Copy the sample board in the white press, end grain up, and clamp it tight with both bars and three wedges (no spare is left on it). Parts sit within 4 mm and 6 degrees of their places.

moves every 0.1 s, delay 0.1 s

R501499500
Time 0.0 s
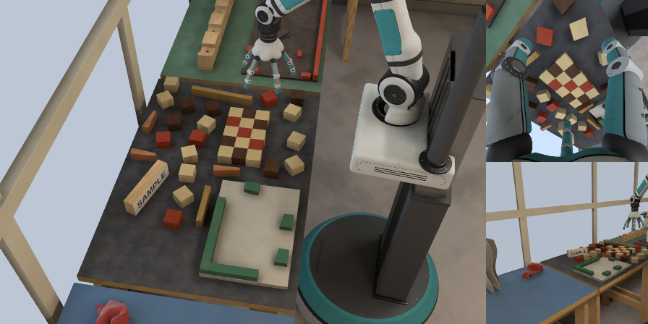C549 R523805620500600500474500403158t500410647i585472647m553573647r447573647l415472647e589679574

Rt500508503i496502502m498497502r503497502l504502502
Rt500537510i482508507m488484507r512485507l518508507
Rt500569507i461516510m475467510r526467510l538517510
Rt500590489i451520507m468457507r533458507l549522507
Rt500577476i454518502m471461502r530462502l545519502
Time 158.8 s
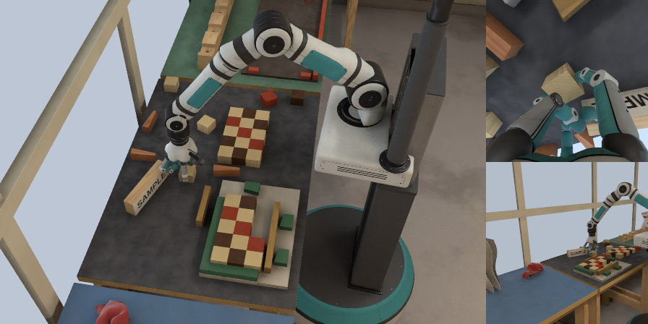C549 R451856555500600500401500514039t500528600i532490650m516522609r484522609l469490649e523720560

hold
hold
R501486501
R501472500
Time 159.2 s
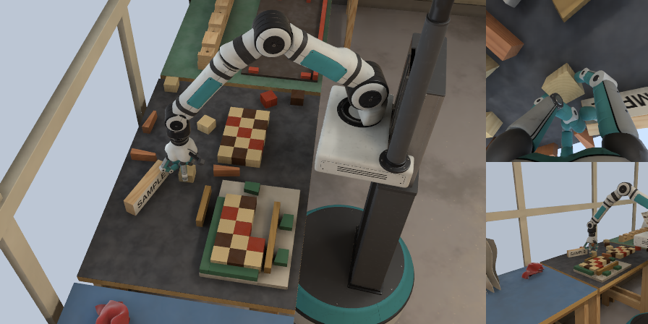C549 R451855555500600500401500514039t500528600i531491650m516522609r484522609l469491650e523720560

R504466498
R509468494
R521476483500501500500
R534486470
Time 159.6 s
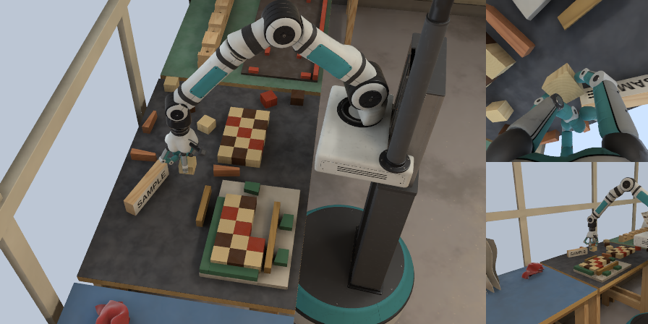C549 R453842552500600500401500515039t500528600i531491650m516522609r484522609l469491650e529712560

R543492463
R546494460
R547496460
R547496460
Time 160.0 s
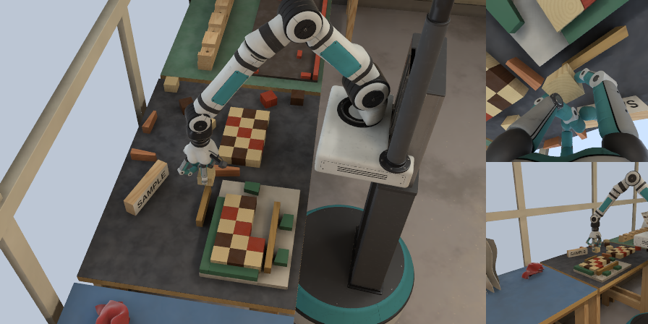C549 R472839535500600501401499515039t500528600i531491650m516522609r484522609l469491650e540703553

R546496460
R546496460499501500500
R547496460
R547496460
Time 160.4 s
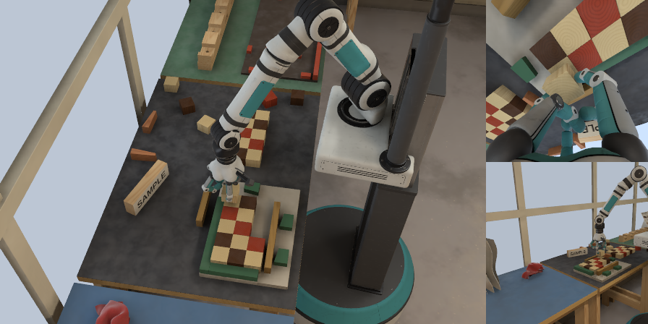C549 R492838517499600500401499516039t500528600i531491650m516522609r484522609l469491650e551697546

R546496460
R542497463
R531504473
R519509484
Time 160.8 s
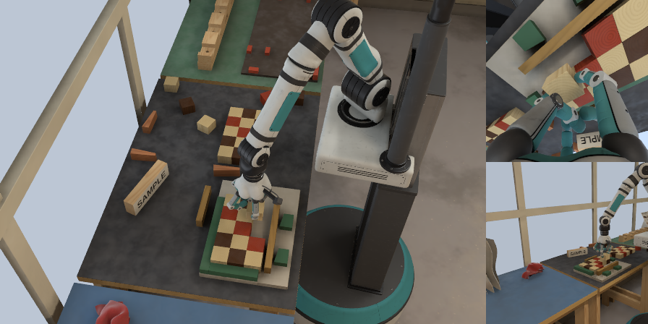C549 R509837502499600500401499516039t500528600i531491650m516522609r484522609l469491650e560694540

R509507493
hold
hold
R500499501
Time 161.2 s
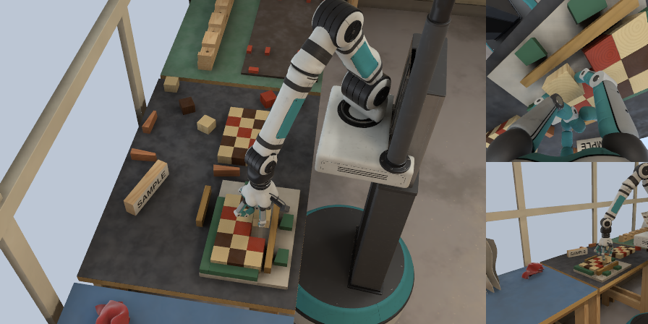C549 R514839497500600500401499516039t500528600i531491650m516522609r484522609l469491650e561695537

R500501501500501500500
R500509501
R500517501
R499520501500501500500
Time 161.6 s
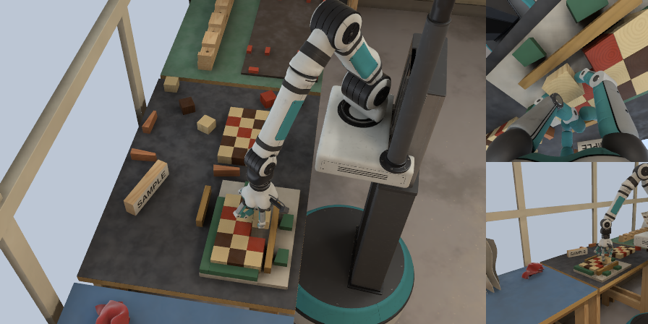C549 R514841497500600500401500517039t500528600i531491650m516522609r484522609l469491650e560696536

R498518501
R499514501
R499510501
hold
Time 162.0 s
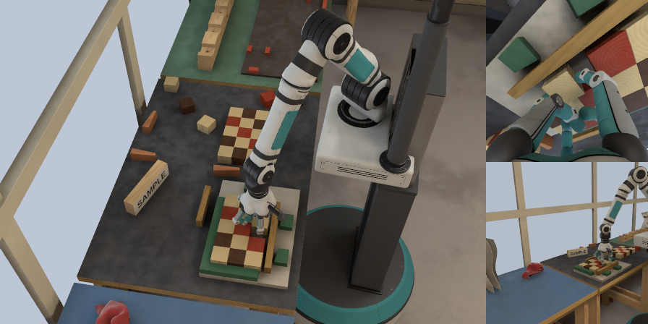C549 R513850497500600500402500518039t500528600i531491650m516522609r484522609l469491650e554700532

R500500501
hold
hold
Ri508498500l492498500
Ri507498500l493498500
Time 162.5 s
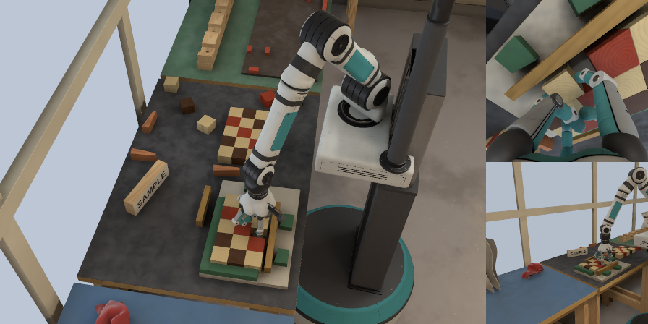C549 R512851497500600500402500518039t500528600i531491650m516522609r484522609l469491650e554701531

Ri506498499l494498499
Ri505498499l495498499
Ri503498498l497498498
Ri501499498l498498498
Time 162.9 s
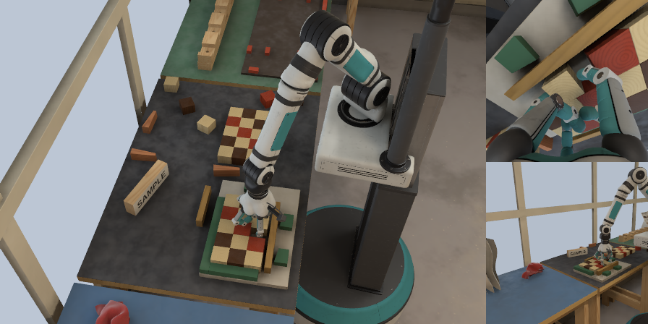C549 R512851497500600500402500518039t500528600i538489649m516522609r484522609l463489649e554701531

Rl500499498
hold
hold
R501498501495500501500
R501497501489500501500
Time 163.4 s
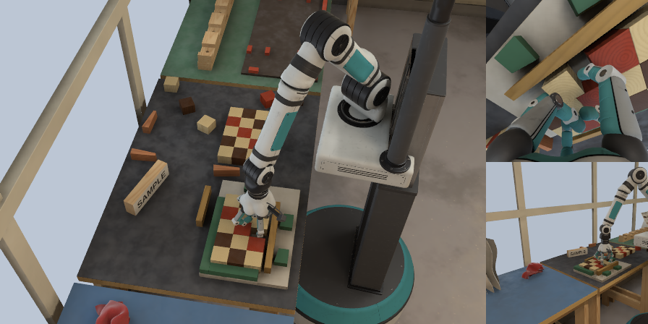C549 R512851497500600500402500518039t500528600i538488647m516522609r484522609l462488647e554701531

R501496501488500502500i500499499
R500496501488500502500
R499496499489500502500
R497497492492500501500
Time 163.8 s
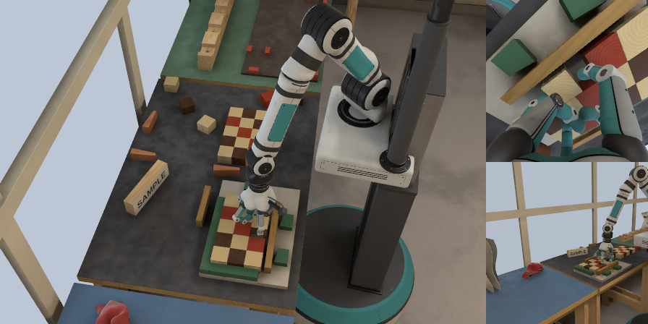C549 R512850497497599486402500518039t500528600i538488647m516522609r484522609l462488647e554698536

R497498484496500501500
R497499481498500500500
R498499483
R499499491l500499499
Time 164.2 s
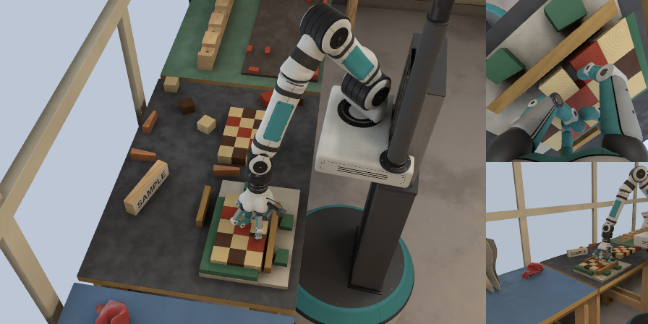C549 R511849492496597477402500518039t500528600i538487646m516522609r484522609l461488647e554699535

hold
hold
R502487504504500500500l501500500
R503476508508500499500
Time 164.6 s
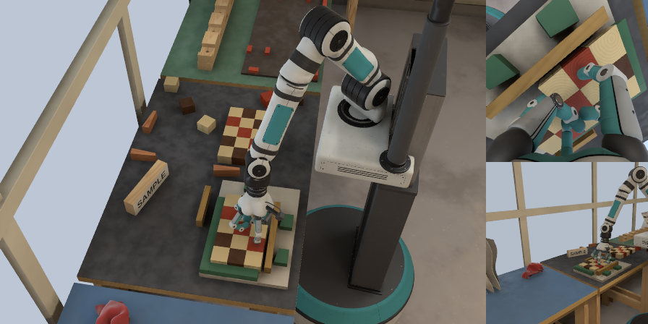C549 R510849488496597476402500518039t500528600i538487646m516522609r484522609l461487646e553700534

R503476516511499498500
R500484525513500498500
R497492541510500499500
R496498557505500499500
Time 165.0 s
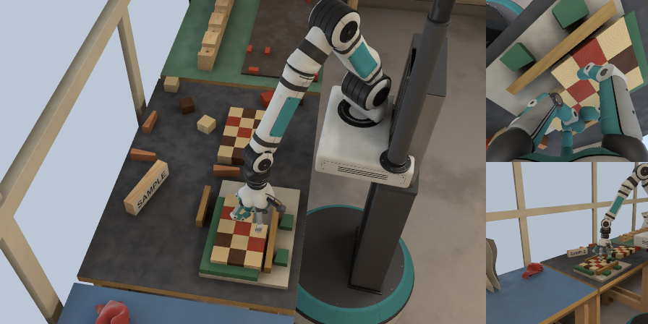C549 R511841493498599488402500517039t500528600i538487646m516522609r484522609l461487646e559695538

R496500566502500500500
R497501567502500500500
R498501566
R498502566
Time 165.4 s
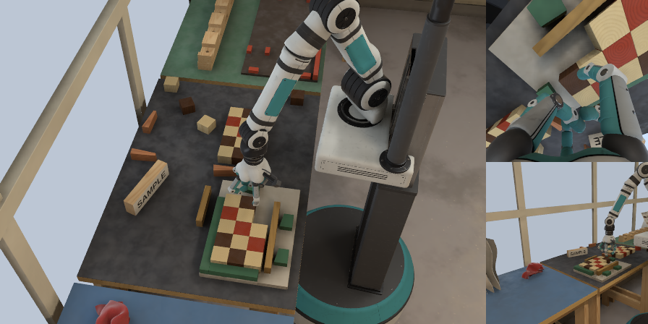C549 R509840518499600495402500518039t500528600i538487646m516522609r484522609l462487646e560692549

R500502567
R503501567
R507501566502499500500
R510502566
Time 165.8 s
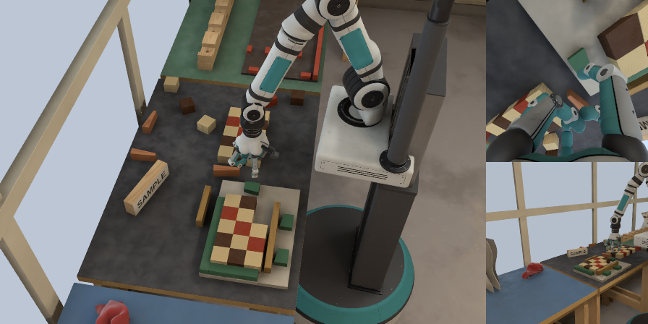C549 R509841551500600495402500518039t500528600i538487646m516522609r484522609l462487646e560690561

R514502566
R517501565
R521501564502500500500
R524501563
